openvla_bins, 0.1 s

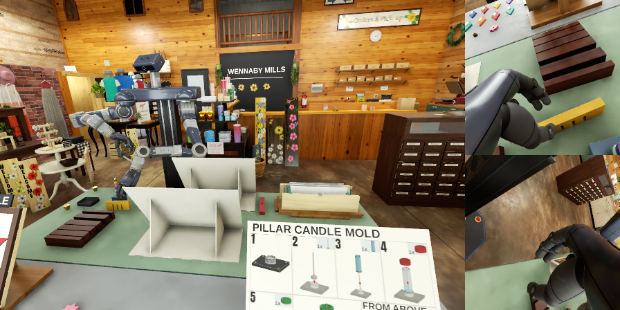R -640 -9 1304, 27 96 4, 74 -23 63, 38, tips 15 20 125, 24 73 126, 6 73 125, -10 40 66, -21 39 59. L -562 204 1109, -32 90 29, 2 -30 95, 28, tips 15 -25 125, 24 -68 126, 6 -68 125, -10 -40 66, -21 -39 60. Base. Camera 1446, -3 -95 -30

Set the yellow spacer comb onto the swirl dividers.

128 128 128 128 128 128 101 128 128 128 128 128 128 128 128 128 128 128 128 128 128 128 128 128 128 128 128 128 73 128 128 128 128 128 128 128 128 128 128 128 128 128 128 128 128 128 128
